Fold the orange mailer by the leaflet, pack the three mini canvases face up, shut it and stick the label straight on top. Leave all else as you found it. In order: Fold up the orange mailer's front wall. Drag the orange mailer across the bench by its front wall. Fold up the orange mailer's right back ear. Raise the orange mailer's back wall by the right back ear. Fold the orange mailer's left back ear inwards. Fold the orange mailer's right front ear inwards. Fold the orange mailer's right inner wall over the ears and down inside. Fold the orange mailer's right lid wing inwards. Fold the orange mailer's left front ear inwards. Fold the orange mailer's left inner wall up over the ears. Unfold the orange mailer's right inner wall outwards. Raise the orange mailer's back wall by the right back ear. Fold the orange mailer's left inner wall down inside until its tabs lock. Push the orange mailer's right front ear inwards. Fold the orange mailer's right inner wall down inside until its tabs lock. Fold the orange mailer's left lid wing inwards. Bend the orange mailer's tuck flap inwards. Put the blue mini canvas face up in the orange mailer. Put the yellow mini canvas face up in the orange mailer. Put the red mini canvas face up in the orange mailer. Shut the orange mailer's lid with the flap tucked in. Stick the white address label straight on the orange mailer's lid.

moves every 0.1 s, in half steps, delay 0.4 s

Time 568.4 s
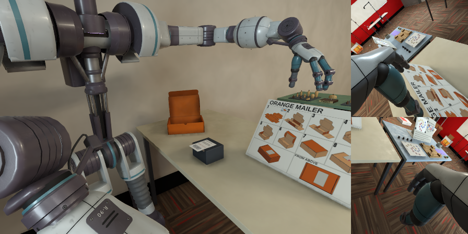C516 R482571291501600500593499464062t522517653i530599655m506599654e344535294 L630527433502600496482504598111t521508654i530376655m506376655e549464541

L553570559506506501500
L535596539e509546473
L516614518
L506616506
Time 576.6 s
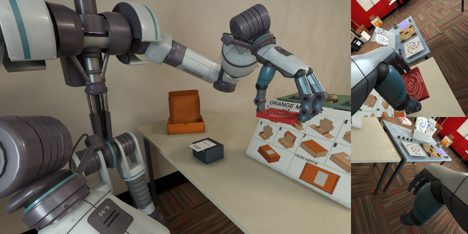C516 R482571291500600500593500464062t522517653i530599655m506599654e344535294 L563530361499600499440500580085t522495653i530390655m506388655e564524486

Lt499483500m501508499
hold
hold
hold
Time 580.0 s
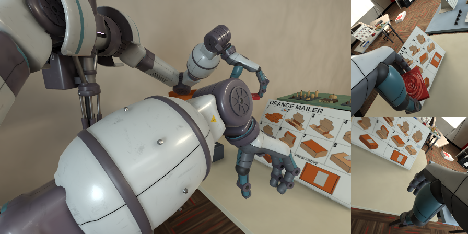C516 R547571344500600500597500526062t522517653i530599655m506599654e434535265 L570532438500600500402500518085t522495653i530390655m506389654e504529539

B502496590
B502496589
B502497588
B501497585
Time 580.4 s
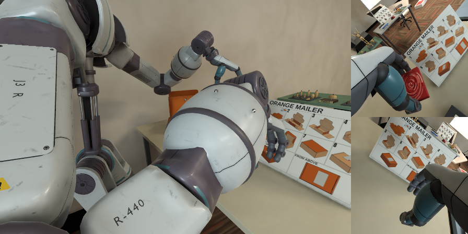C516 R562571375500600500587500550062t522517653i530599655m506599654e472535269 L560532472500600500400500493085t522495653i530390655m506389654e471529553

B501496583
L497500499 B501496581
B502497578
B502497575
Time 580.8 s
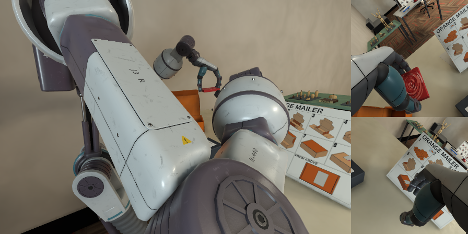C516 R568571409500600500571500570062t522517653i530599655m506599654e509535284 L541532502500600500405500467085t522495653i530390655m506389654e434529558

B501497571
B501497567
B501497562
B501497557
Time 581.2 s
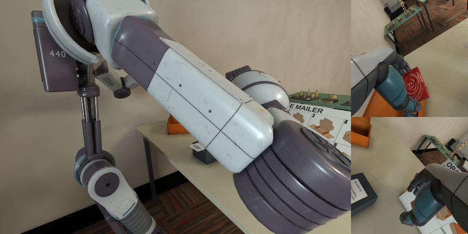C516 R565571440500600500553500585062t522517653i530599655m506599654e537535305 L518532525500600500416500446085t522495653i530390655m506389654e401529554

B500498551
B501498546
B501498541
B501499535
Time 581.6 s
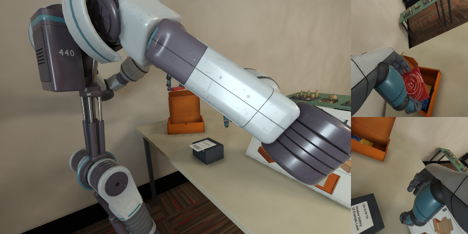C516 R558571466500600500535500594062t522517653i530599655m506599654e557535328 L495532539500600500428500431085t522495653i530390655m506389654e375529545

B500499529
B500499522
B500499516
B500500509
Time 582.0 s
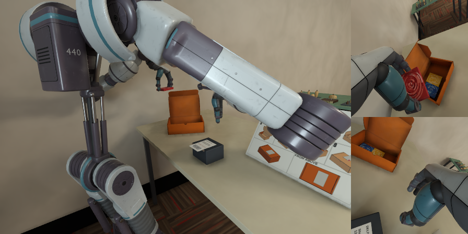C516 R550571482500600500522500598062t522517653i530599655m506599654e568535345 L478532546500600500438500422085t522495653i530390655m506389654e358529536

hold
hold
hold
L521502496502498499500
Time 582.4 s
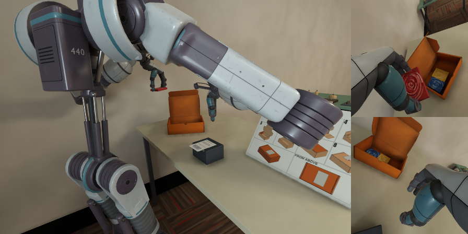C516 R545571490500600500515500599062t522517653i530599655m506599654e572535355 L468532549500600500443500418085t522495653i530390655m506389654e350529530

L547520491502496499500
L572546489502488499500t499483500i500510500
L585564487500480500500
L591570486501476502500
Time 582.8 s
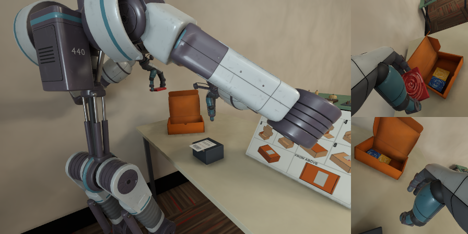C516 R545571491500600500515500599062t522517653i530599655m506599654e572535355 L468532549500600500444500417085t522495653i530390655m506389654e349529530

L591570486503474501500
L588572488502472499500
L585576492502474499500e589536475
L584580497502474499500e586532475
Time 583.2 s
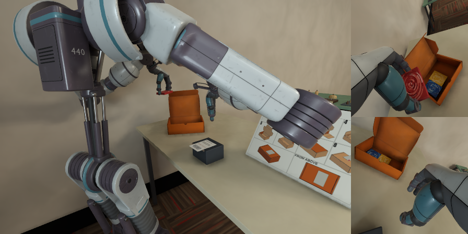C516 R545571491500600500515500599062t522517653i530599655m506599654e572535355 L480540547501600500451500413085t522495653i530391655m506389654e363536529

L585582502503474501500e584530471
L582584504502474499500e583528467
L579582511502474499500e578524466
L569584529502476499500e570516471
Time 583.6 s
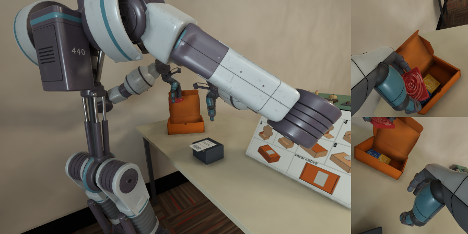C516 R545571491500600500515500599062t522517653i530599655m506599654e572535355 L499555545500600500468500405085t521495653i530391655m506389654e383545525

L558580545502480499500
L538566561503488498500
L522554562
L508542549503498498500
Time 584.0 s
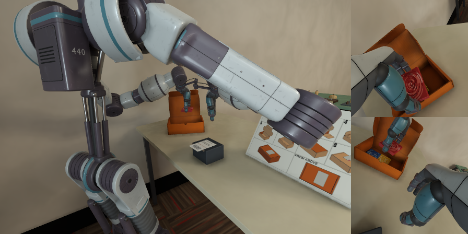C516 R545571491500600500515500599062t522517653i530599655m506599654e572535355 L515572546500600500486500401085t521495653i530391655m506389654e400550519

L503534529
L499520513
L498508504
hold
